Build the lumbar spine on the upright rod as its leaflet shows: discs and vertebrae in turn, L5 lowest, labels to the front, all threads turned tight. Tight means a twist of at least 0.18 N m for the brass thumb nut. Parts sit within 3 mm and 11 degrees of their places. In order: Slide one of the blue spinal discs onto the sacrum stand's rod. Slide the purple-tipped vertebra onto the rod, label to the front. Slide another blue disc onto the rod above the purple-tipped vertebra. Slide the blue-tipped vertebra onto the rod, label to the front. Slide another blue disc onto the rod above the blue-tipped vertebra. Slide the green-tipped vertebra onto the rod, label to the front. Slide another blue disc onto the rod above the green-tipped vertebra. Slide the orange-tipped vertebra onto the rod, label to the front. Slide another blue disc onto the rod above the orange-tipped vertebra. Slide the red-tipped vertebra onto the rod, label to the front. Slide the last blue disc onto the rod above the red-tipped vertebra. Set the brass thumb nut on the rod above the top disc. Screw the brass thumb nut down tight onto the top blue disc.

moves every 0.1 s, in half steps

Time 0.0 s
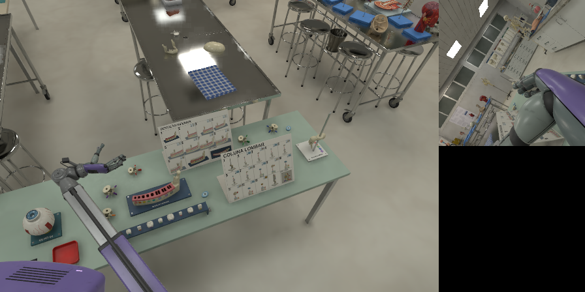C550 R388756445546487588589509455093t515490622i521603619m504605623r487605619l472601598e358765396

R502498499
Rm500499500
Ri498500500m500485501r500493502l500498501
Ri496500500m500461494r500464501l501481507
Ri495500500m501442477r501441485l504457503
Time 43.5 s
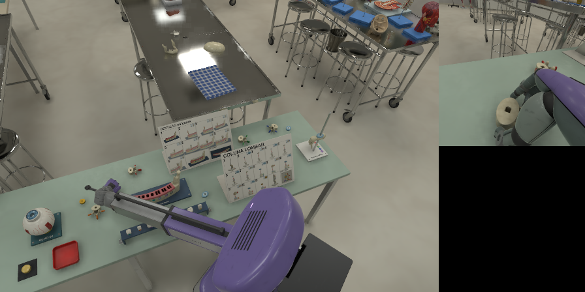C550 R356847451455587519539500592031t515512622i516580623m506536587r491532578l482533570e393800405

Rt500502500i500494500
Rt500503500i500495500
Rt500501500i500499500
Rt500509499i500492500m500499498r500499498l501499499
Rt501517497i502483498m500498496r500499496l501499496
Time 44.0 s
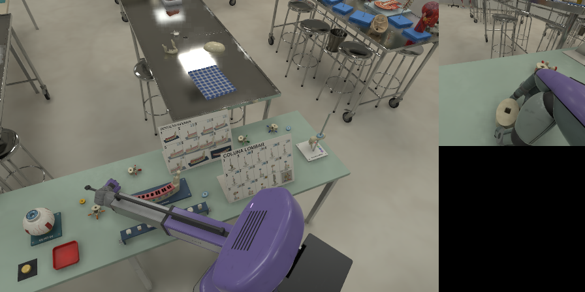C550 R356847451455587519539500592027t515513622i515575623m506536586r491531578l482532570e393800405

Rt501522495i502478496m500498496l502499496
Rm500498496r500499496l502499496
Rt502523495i503476495m500498496r500499496l502500496
Rm500499496r500499496l501499496
Rm501499496r500499496l501499496
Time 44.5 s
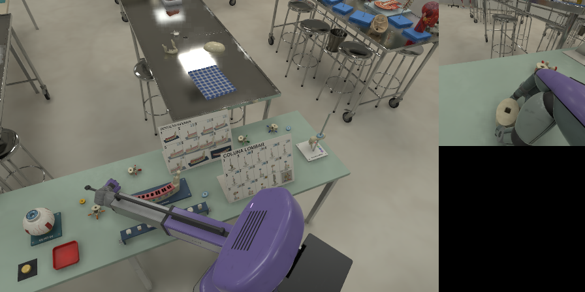C550 R356847451455587519539500592024t515515622i515574623m506533580r492530573l483531563e393800405

Rm501499496r500499496l501499496
R502494499m500499496r500499496
R502488499m500499496r500499496l500500498
R503472496m500499496r500499496l500501498
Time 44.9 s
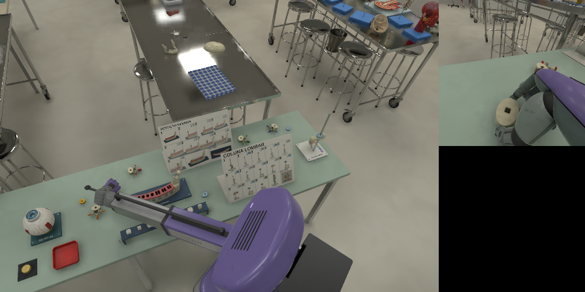C550 R356847451455587519539500592023t515515622i516574623m507532575r492529569l484530559e393799405

R504452491500498500500
R505436475500490500500m500500497r500500496l500501499
R505430450500480500500
R508434424500470500500
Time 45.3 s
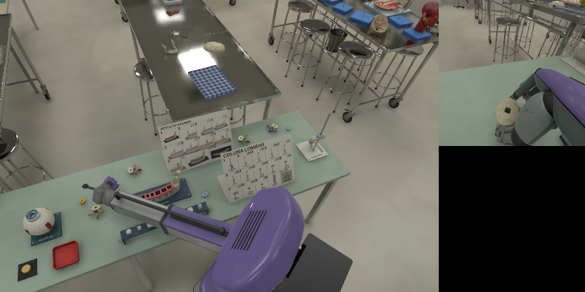C550 R356837447455588516533500594023t515515622i516574623m507532572r492528566l483531557e396791402

R509438405500464500500m500501498r500500497
R511444395500460500500
R510444393498458501500
R509444392498458501500
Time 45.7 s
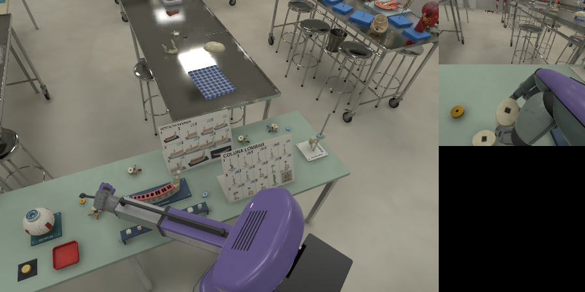C550 R357827430452588506513500599024t515515622i516574623m507532570r492528564l483531557e406781388

R509446392498458501500
R509446392500458500500
R509446392498458501500
R509444392498458501500
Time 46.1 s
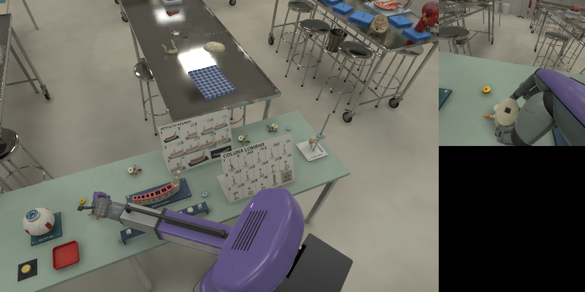C550 R359816406453588492482500598024t515515622i516574623m507533570r492528564l483531557e415773376

R509446392498456501500
R508444390498456501500
R509446392498456501500
R508444390498458501500
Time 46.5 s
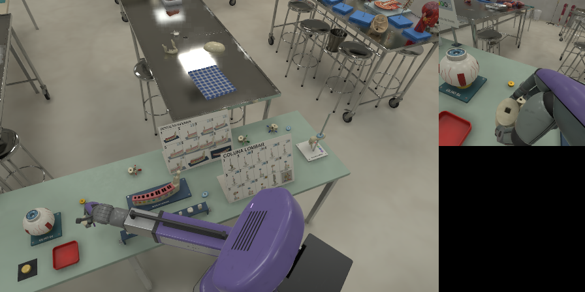C550 R360806385457588479456500590024t515515622i516574623m507533570r492528564l483531557e421764367

R507446393498458501500
R506444391498458501500
R506446391498456501500
R505444389498456501500
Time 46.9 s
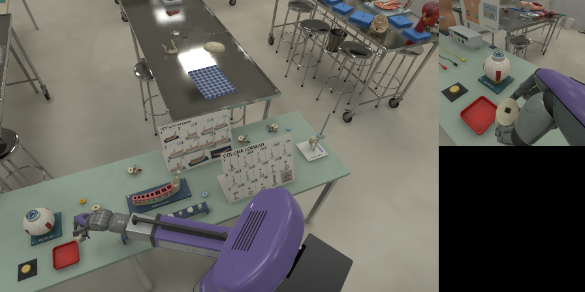C550 R361796363464588468433499574024t515515622i516574623m507533570r492528564l483531557e425756357

R506446391498456501500
R506444391497456499500
R505446389497458499500
R506446391497458499500
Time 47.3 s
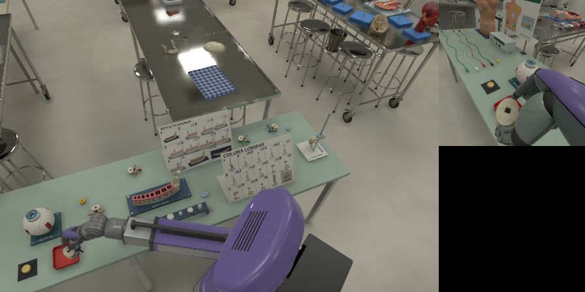C550 R362787342474588460415500553024t515515622i516574623m507533570r492528564l483531557e425748349

R505444389498458501500
R505444389498456501500
R505444389498456501500
R505446389497456499500
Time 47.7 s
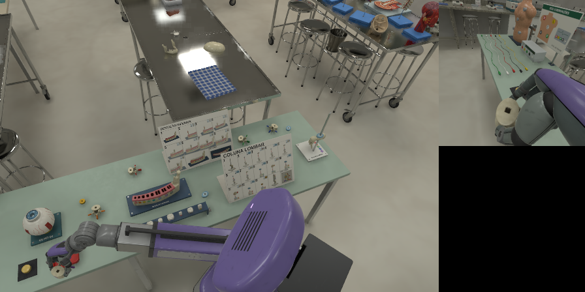C550 R363777321486588454404500528024t515515622i516574623m507533570r492528564l483531557e423740340

R505446389497458499500
R504446390497458499500
R505444389498458501500
R504444387498456501500
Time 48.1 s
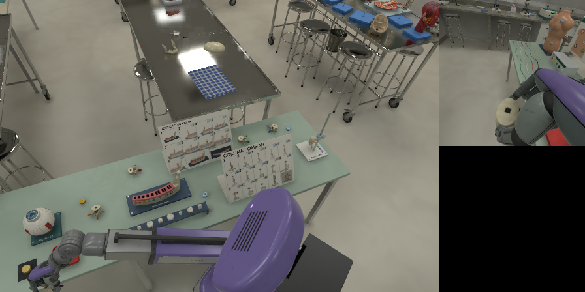C550 R364767300499588452400500501024t515515622i516574623m507533570r492528564l483531557e417731329

R505444389499458498500
R504446390499458498500
R505448393497460499500
R505454410497466499500
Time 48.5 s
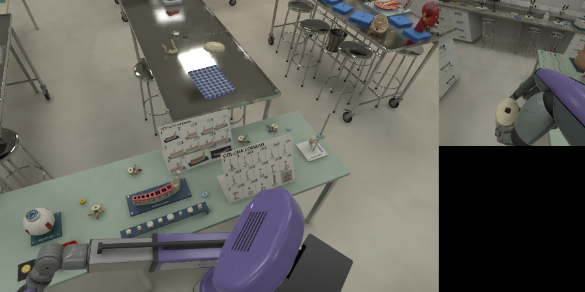C550 R366757279512588454403500474024t515515622i516574623m507533570r492528564l483531557e409722317

R504466435497474499500
R501480463498484501500
R501490484
hold
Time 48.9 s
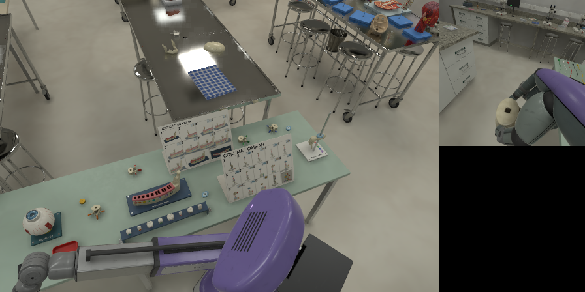C550 R366753269518588455407500462024t515515622i516574623m507533570r492528564l483531557e405719311

Rt503523495l501500500
hold
hold
B499498500
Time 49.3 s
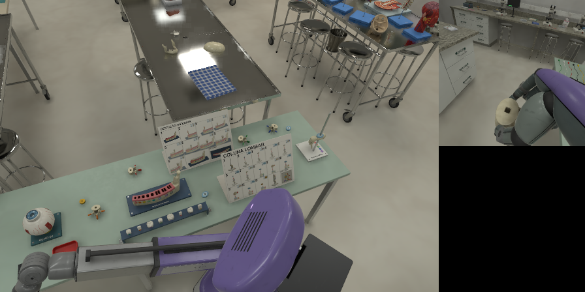C550 R366753269518587455407500462024t516515622i516574623m507533570r492528564l483531556e405719311

B497495500
R504496503 B495492500
B492488500
B490484500
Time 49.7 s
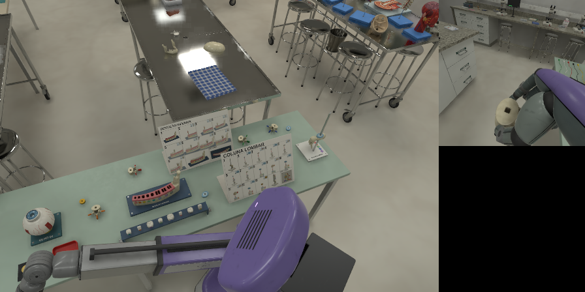C550 R368753270518587455407500462024t516515622i516574623m507533570r492528564l483531556e409719312

B488481500
B486478500
B483474500
B481470501
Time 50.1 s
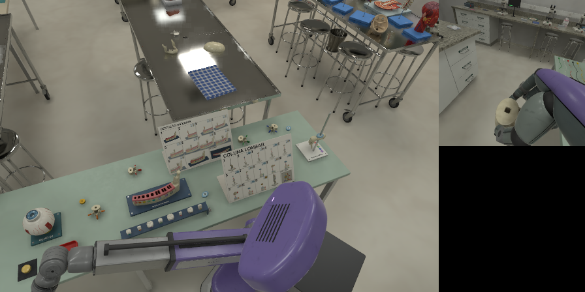C550 R377753274518587455407500462024t516515622i516574623m507533570r492528564l483531556e419719316

B479467501
B478464500
B475461500
B474459501
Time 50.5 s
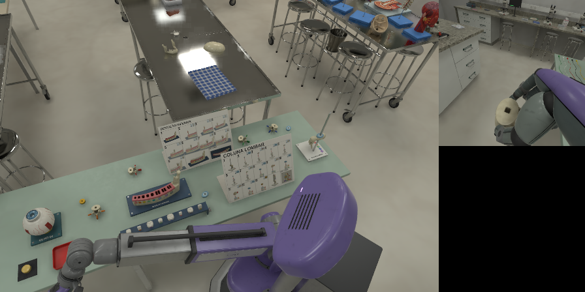C550 R396753280518587455407500462021t517516622i516572623m507533570r492528564l483531556e435719322

B472455501
B470452500
B468450500
B467448501
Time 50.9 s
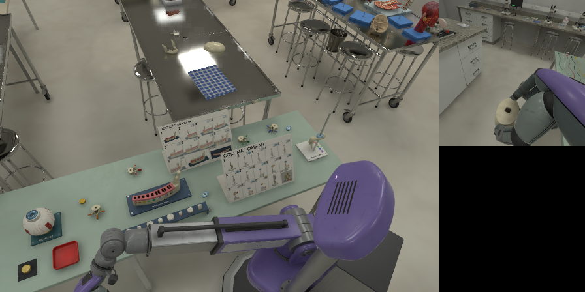C550 R417753288518587455407500462022t517515622i516573623m507533570r492528564l483531556e456719330

B465445501
B465444501
B463441500
Rt500523495 B462440500
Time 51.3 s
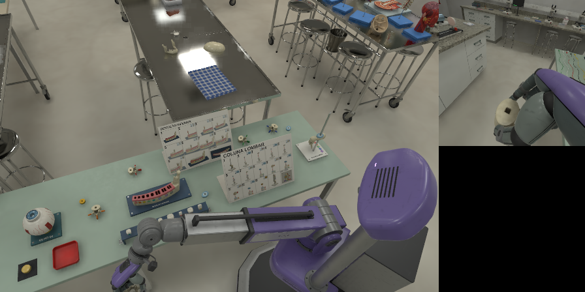C550 R443753298518587455408500462023t517514622i516573623m507533570r492528564l483531556e482719340

B461439501
B460437501
B459436501
B458434501
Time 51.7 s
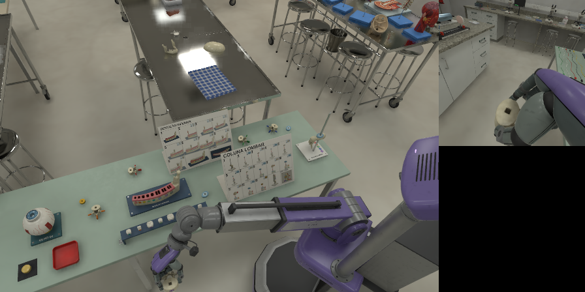C550 R468753307518587455408500462023t516514622i516573623m507533570r492528564l483531556e511719350

B458433501
B458433500
B457432500
B458433501
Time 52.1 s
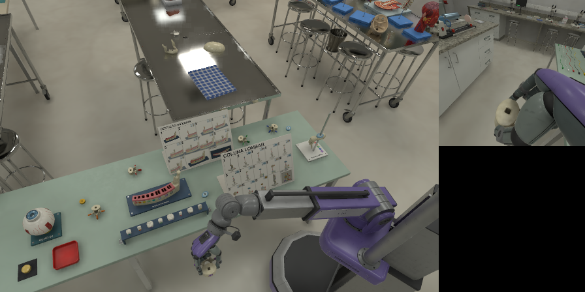C550 R503753320518587455408500462023t516514622i516573623m507533570r492528564l483531556e541719362

B457432501
B457433501
B458433501
B458433501
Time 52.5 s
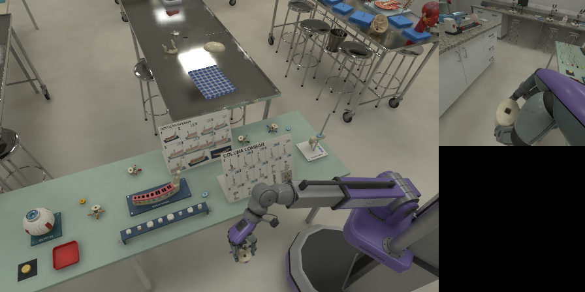C550 R534753331518587455408500461023t516514622i516573623m507533570r492528564l483531556e572719373

B459434501
B459435500
B460437500
B461439501
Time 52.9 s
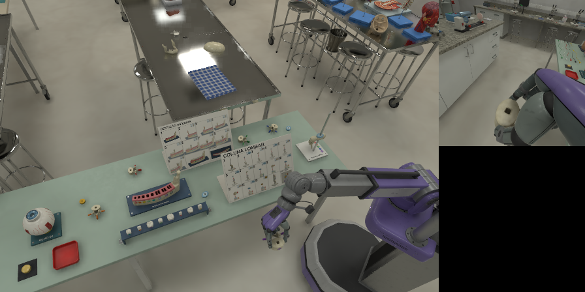C550 R563753343518587455408500461023t516514622i516573623m507533570r492528564l483531556e602719385

B461439501
B462441501
B464443501
B466445500
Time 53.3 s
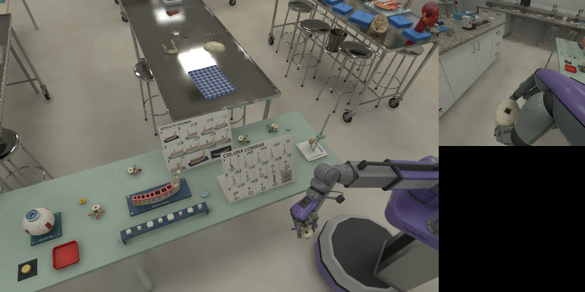C550 R591753353519587455408500461023t516514622i516573623m507533570r492528564l483531556e629719395

B467448500
B468449501
B470453501
B471454500
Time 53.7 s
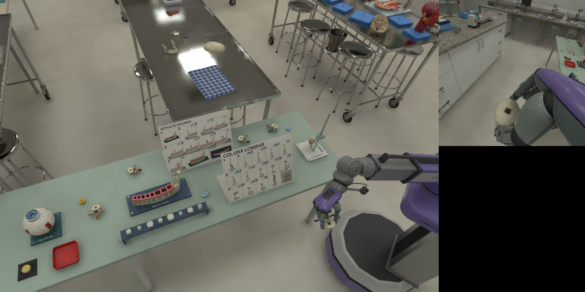C550 R614753362519587455408500461023t516514622i516573623m507533570r492528564l483531556e652719404

B473458500
B475460501
B477463501
B479466500
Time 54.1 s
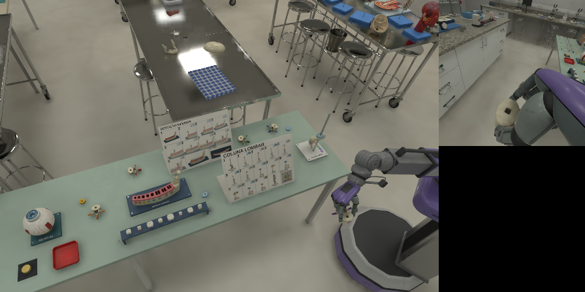C550 R631753368519587455408500461023t516514622i516573623m507533570r492528564l483531556e671719411

B481470500
B483473500
B485477500
B487480500
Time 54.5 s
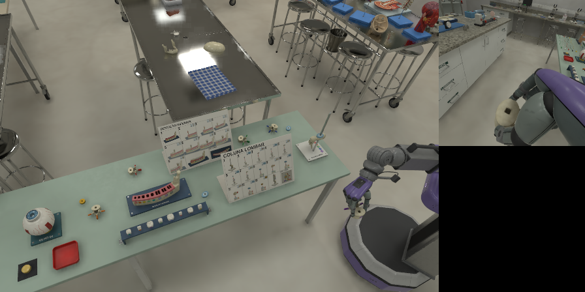C550 R645753374519587455408500461023t516514622i516573623m507533570r492528564l483531556e684719416

B490484500
B492487500
B494491500
B496494501
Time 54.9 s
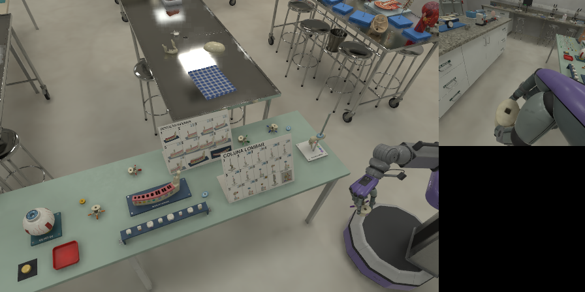C550 R652753376519587455408500461023t516514622i516573623m507533570r492528564l483531556e690719419

hold
B502496500
B507492500
B511487500
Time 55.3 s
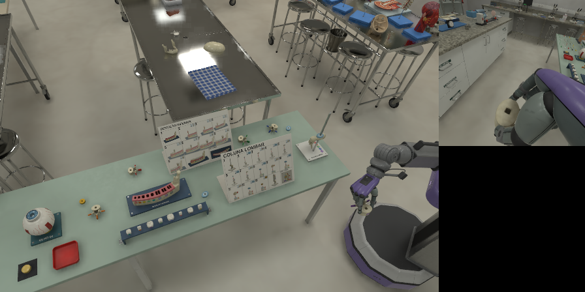C550 R652753378519588455408500461023t516514622i516573623m507533570r492528564l483531556e691719421

B516481500
B520476500
B524471500
B528466500
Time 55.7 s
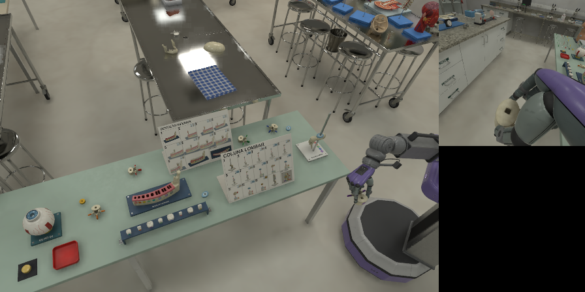C550 R652753391519588455408500461023t516514622i516573623m507533570r492528564l483531556e690719433

B531462501
B535458501
B538454500
Rt499524495 B541450500
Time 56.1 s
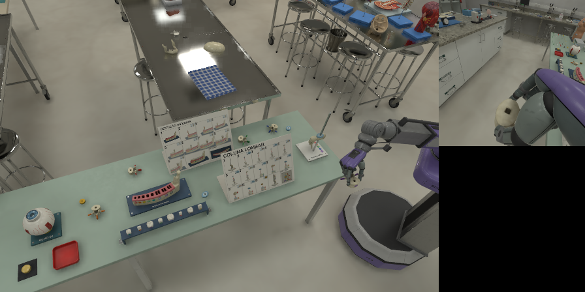C550 R650753412519588455408500461023t516514622i516573623m507533570r492528564l483531556e688719455

B543448501
B545446501
Rt502524495 B546444500
B548441500
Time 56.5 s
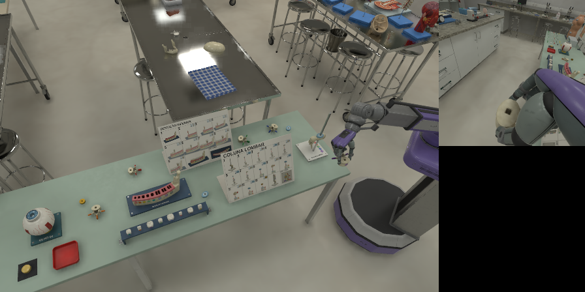C550 R648753441519587455408500460023t514514622i516573623m507533570r492528564l483531556e686719484

B548441501
B549441501
B548441500
B547443500
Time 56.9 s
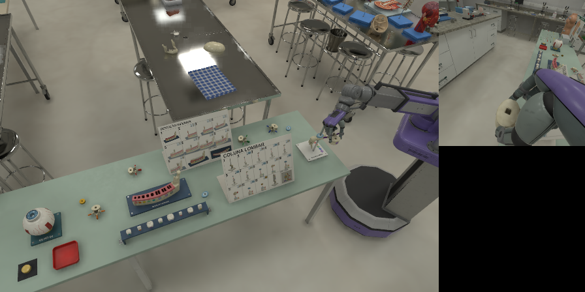C550 R646753473519587455408500460024t514514622i516573623m507533570r492528564l483531556e684719515

B547444501
B545446501
B543447501
Rt503524495i502478496 B541449500
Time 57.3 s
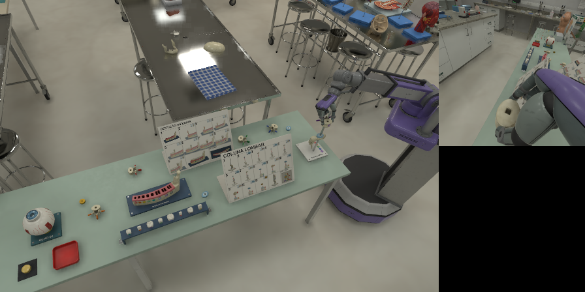C550 R644753502519587455408500460024t514514622i516573623m507533570r492528564l483531556e682719544

B538454500
B535458500
B532462501
B529465501
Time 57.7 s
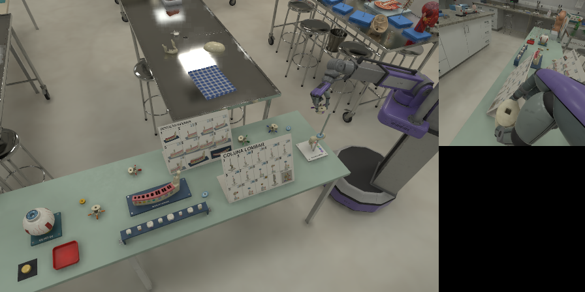C550 R643753522519587455408500460024t515514622i515573623m507533570r492528564l483531556e681719567

B524471500
B520476500
B516481500
B511486500
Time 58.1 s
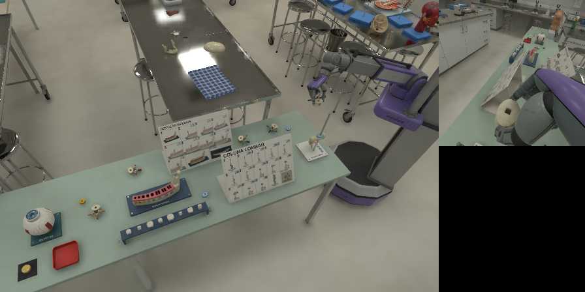C550 R642753539519587455408500460024t515514622i515573623m507533570r492528564l483531556e679719581

B506492500
B503497500
hold
hold
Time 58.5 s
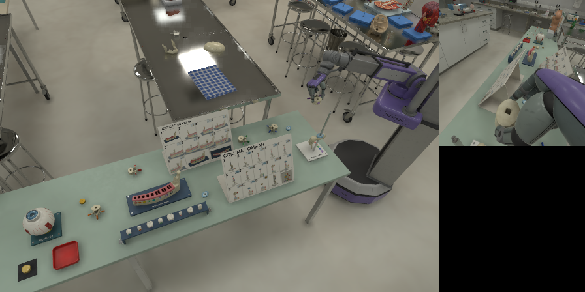C550 R641753541519587455408500460024t515514622i515573623m507533570r492528564l483531556e679719584

hold
R509496500
R516498496500502500500
R525498492
